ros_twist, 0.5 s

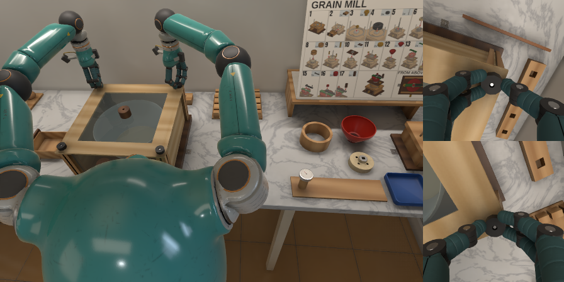R 573 -48 1066, -1 1 -100, 88 -47 -1, 15, tips 0 -17 144, 12 13 146, -12 17 147. L 611 268 1066, 0 1 -100, 99 15 0, 16, tips 0 17 145, 12 -16 146, -12 -17 146. Base. Camera -261 -201 1667, 66 4 -75, -2 -100 -6

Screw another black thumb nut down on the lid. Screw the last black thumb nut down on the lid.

right_twist: {linear: {x: 0.000, y: 0.000, z: 0.000}, angular: {x: 0.00, y: 0.00, z: 0.00}}
right_gripper: {position: 0.020}
right_thumb: {thumb_x: 0.000, thumb_y: -0.065, thumb_z: 0.034}
right_index: {index_x: 0.000, index_y: 0.044, index_z: 0.020}
right_middle: {middle_x: 0.000, middle_y: 0.059, middle_z: 0.025}
left_twist: {linear: {x: -0.001, y: -0.002, z: -0.001}, angular: {x: 0.00, y: 0.00, z: -0.41}}
left_gripper: {position: 0.002}
left_thumb: {thumb_x: 0.000, thumb_y: 0.000, thumb_z: 0.000}
left_index: {index_x: 0.000, index_y: 0.000, index_z: 0.000}
left_middle: {middle_x: 0.000, middle_y: 0.000, middle_z: 0.000}
cmd_vel: {linear: {x: 0.000, y: 0.000}, angular: {z: 0.000}}
